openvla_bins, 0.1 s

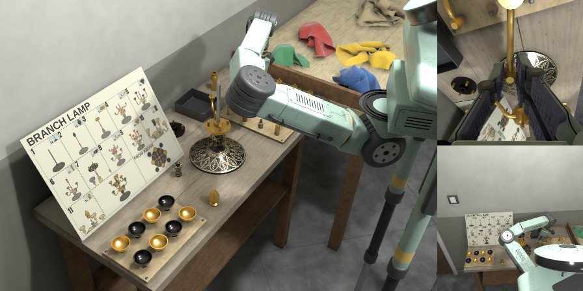R 77 -148 1510, -22 84 50, 63 51 -58, 15. Base. Camera 981, 2 -77 -64

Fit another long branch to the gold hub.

122 134 108 128 142 139 13 128 128 128
